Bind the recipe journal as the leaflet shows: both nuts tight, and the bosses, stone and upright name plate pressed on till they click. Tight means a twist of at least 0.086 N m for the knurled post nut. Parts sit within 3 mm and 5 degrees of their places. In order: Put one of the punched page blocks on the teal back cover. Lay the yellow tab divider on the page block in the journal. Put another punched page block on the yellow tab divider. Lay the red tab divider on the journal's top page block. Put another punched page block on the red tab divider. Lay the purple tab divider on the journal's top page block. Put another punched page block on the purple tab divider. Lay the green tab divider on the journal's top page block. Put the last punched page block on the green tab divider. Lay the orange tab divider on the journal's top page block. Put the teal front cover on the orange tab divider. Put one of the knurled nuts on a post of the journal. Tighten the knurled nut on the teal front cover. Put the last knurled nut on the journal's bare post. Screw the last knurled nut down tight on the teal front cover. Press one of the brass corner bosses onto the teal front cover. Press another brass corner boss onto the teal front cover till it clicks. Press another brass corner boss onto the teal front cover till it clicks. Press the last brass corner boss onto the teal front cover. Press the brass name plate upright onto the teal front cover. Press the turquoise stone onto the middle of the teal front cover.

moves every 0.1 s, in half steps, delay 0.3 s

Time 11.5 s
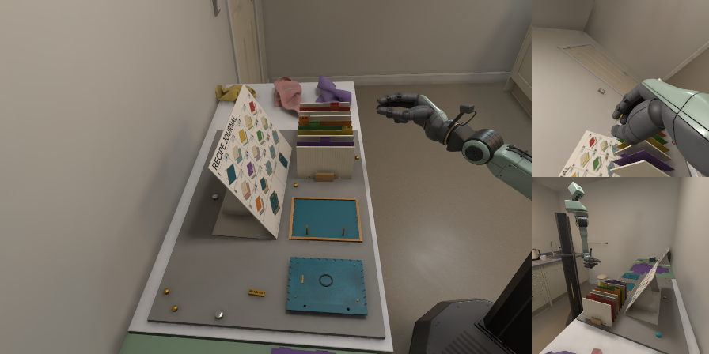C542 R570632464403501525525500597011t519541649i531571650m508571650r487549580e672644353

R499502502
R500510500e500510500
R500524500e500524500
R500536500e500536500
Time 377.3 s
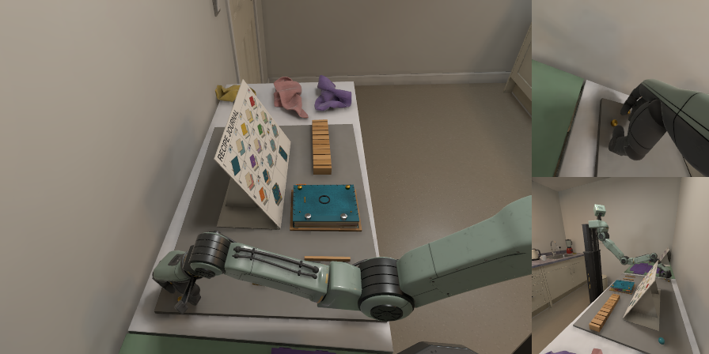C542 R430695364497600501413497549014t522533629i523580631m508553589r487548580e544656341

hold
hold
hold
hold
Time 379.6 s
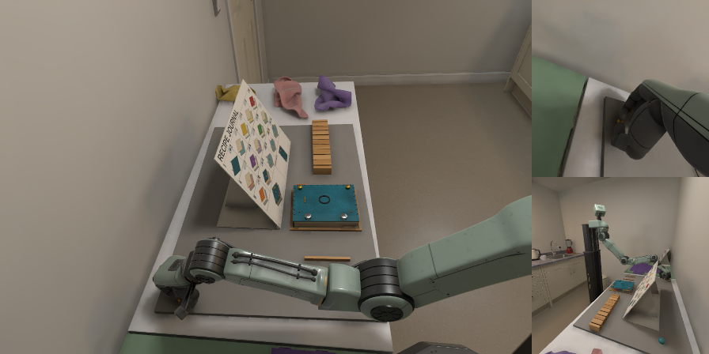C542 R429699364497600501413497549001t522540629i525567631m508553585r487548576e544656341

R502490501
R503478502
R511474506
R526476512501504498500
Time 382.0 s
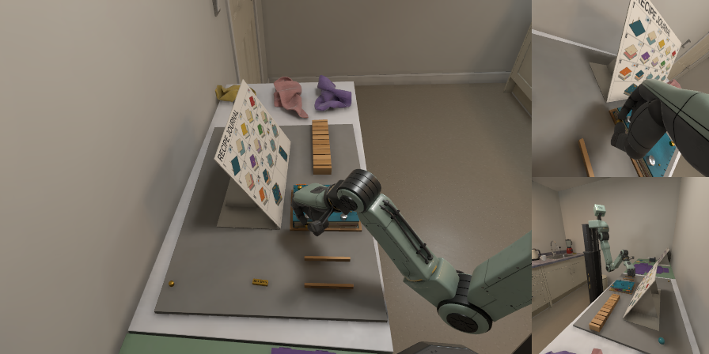C542 R515682406495600504446494584001t522540629i525567631m508553583r487549574e592682345

R589508546500524497500
R581510542500522497500
R561514532498518496500
R540514521500512497500
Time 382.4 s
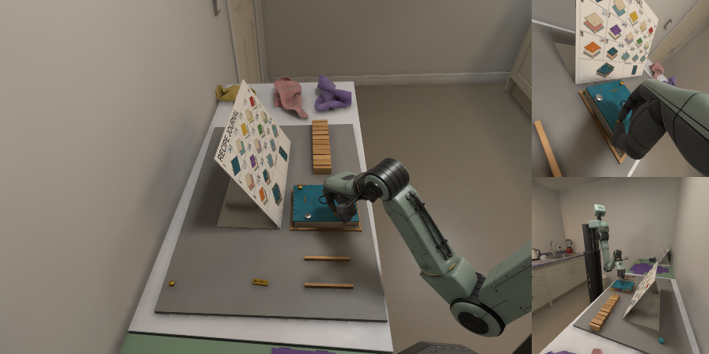C542 R536683416497600503461496592001t522540629i524567631m508553583r487549574e600684345

R519508512501506498500
hold
hold
hold
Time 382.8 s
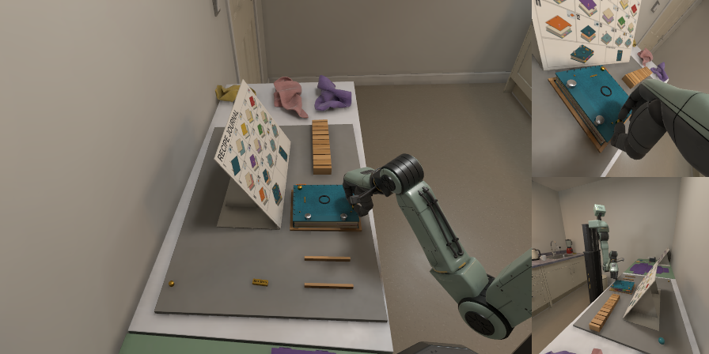C542 R548686422498600503472497596001t522540629i524567631m508553583r487549574e604685343

R491508498
R484514498
R487514497
R493512500
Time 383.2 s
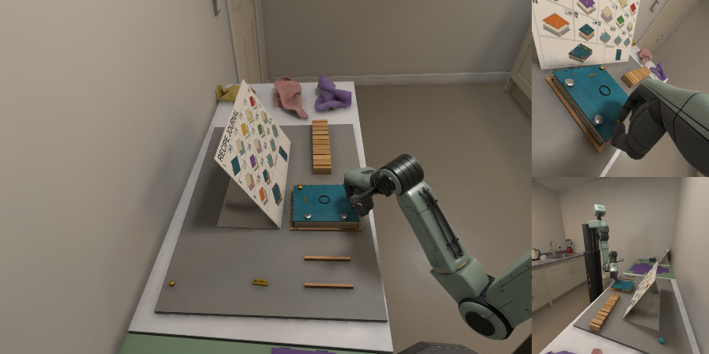C542 R548686423498600503472497596001t522540629i524567631m508553583r487549574e605685343

R497510500
R500508500
R500506500
hold
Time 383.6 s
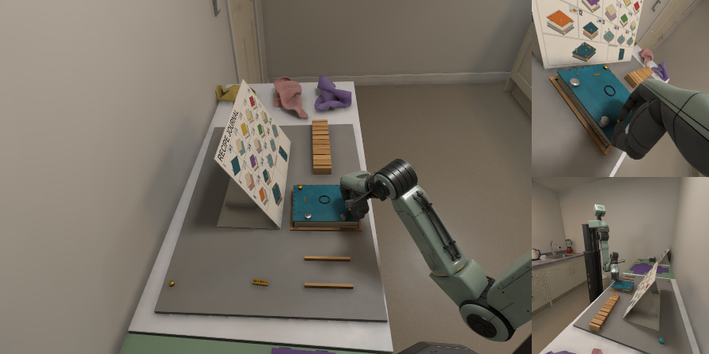C542 R545689422499600503472497596001t522540629i525567631m508553583r487549574e605685342

hold
R500510500t501507498i501494497
R500516500t502514494i502488493m500500499r500500499
R500522500t503521490i504481488m500500497r500501497
R500526500t504524488i505479486m500500496
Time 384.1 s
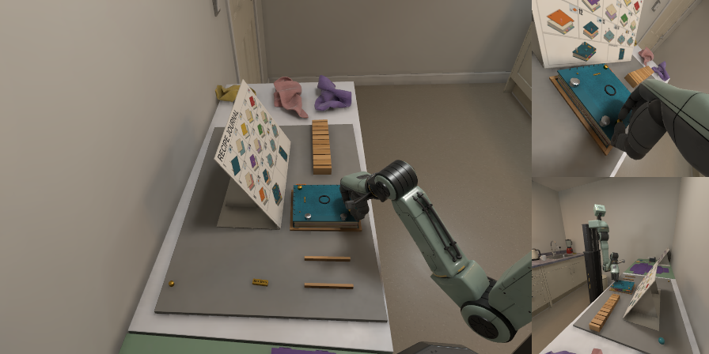C542 R545689422498600503472496596001t522540629i525567631m508553583r487549574e605685342

Rt503524488r500501497
R499524502m500500497r500501497
Rm500501497r500501497
hold
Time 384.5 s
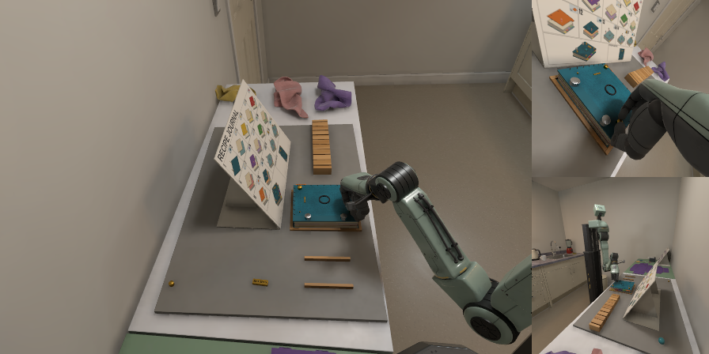C542 R545690422498600504472496596001t522540628i525567630m508553580r487550572e606685341

Rt503522489i504480488m500501498r500501498
R499514502t502518492i503484491m500501498
R499504502t502514495i503487494
R497494500t501509497i501491496
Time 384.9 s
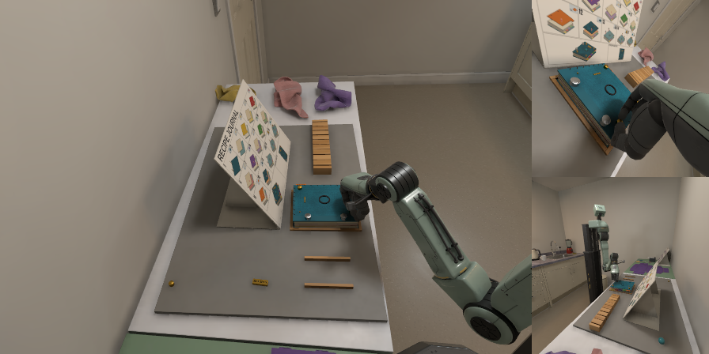C542 R545690422498600504472496596001t522540628i525567630m508554577r487551568e606685341

R497488500t500507497i499493497
R497488500t500506497i497495497
Rt502505497i500496497m500500501
Ri501497498m500499502r500499501
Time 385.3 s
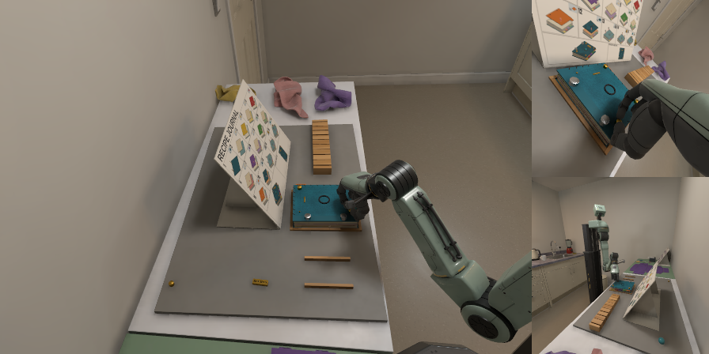C542 R546689422498600503472497596001t523540629i529566631m508555575r487552567e605685342

Rt501504498i500497498m500499503r500499502
Rt500503499i500498499
R500502500t500501500i500501500m500501500
R500508500t499497501i499506501m500499503r500499504
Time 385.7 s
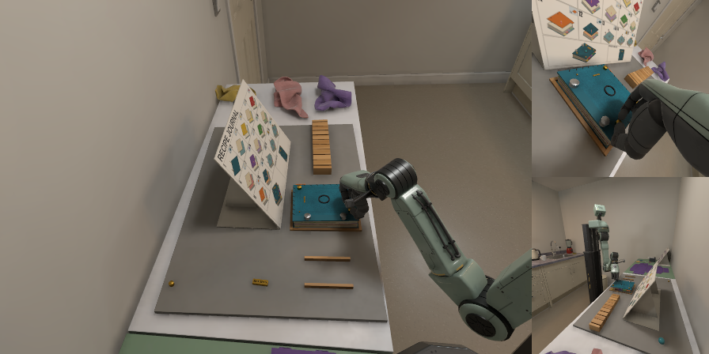C542 R545688422499600503472497596001t522540629i525566631m508554576r487552567e604685343

R500508500t500494500i499509500m500499506r500499506
R501504498t500489502i499510500m500500507r500499506
R501492498t500485503i499510500m500500507r500499506
R500482500t500492501m500500506r500498505
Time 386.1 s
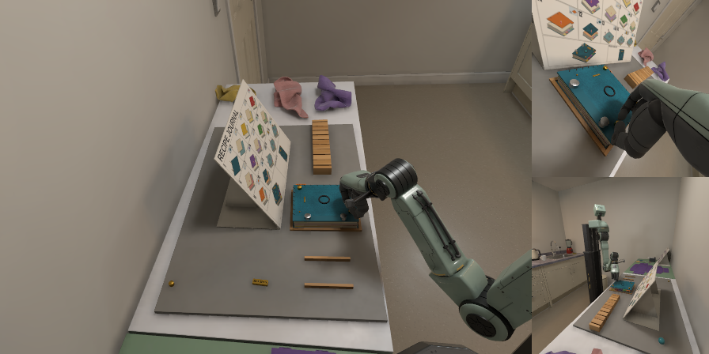C542 R545688422498600503472496596000t522542628i525567631m508554578r487551570e604685343

R500486500t500499499m500499505r500499504
Rt500504499
Rt500504499
hold
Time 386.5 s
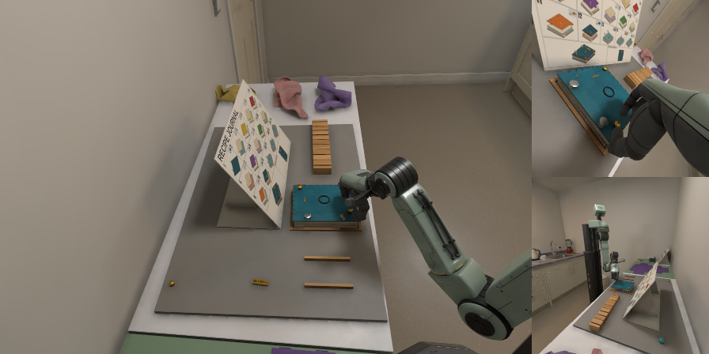C542 R545687422498600503472497596018t522529630i524578631m508553587r487549578e604685343

R497498498
R475494486500498497500
R451488472501494496500
R428486459502490494500
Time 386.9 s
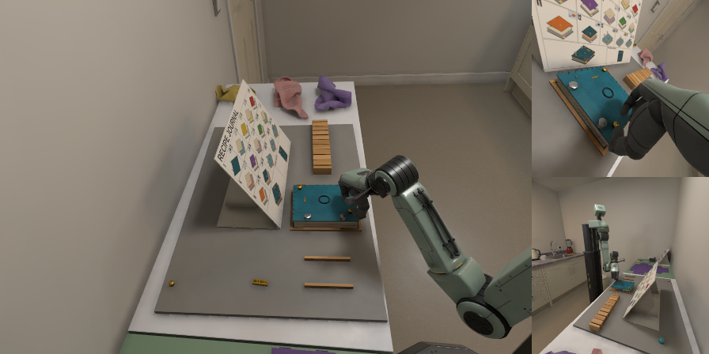C542 R545686422499600503472497596014t522533629i523580631m508552589r487549580e603685344

R412486450502488494500
R405488447502486494500
R403490448502486494500
R402496450504486495500
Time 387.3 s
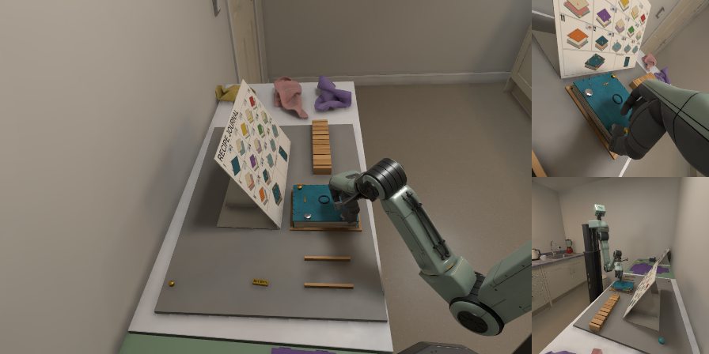C542 R536684417501600504468497595013t522533629i523580631m508552589r487549580e598684345

R401498451505484496500
R401502454504482498500
R400504456501482498500
R399506457502482501500
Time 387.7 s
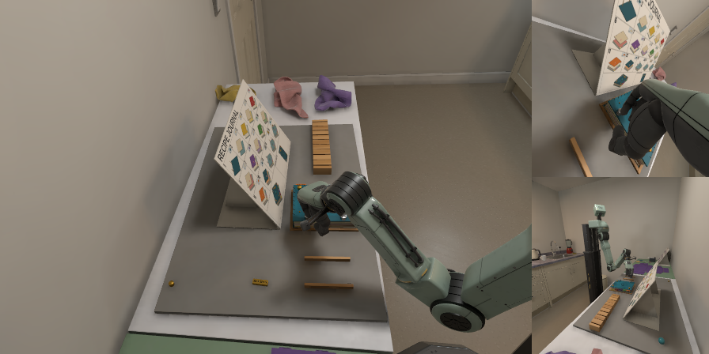C542 R514682405506600507459496591013t522533629i523580631m508552589r487549580e586681346

R399508460502484501500
R398510465500484503500
R397510466499484504500
R399510467499484504500
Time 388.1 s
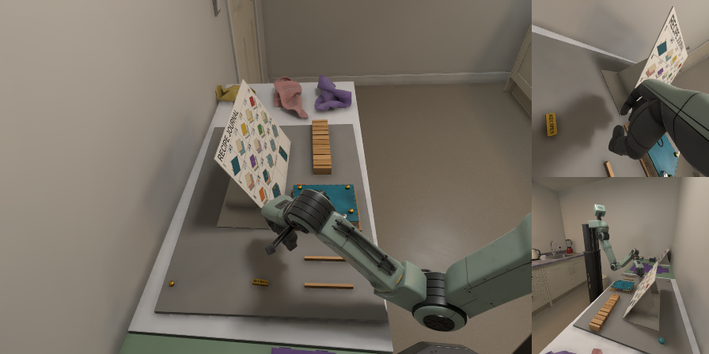C542 R492683395507599511447495584013t522533629i523580631m508552589r487549580e574677344

R398510469499484504500
R397510473496484505500
R397510473495484506500
R397512476494486508500
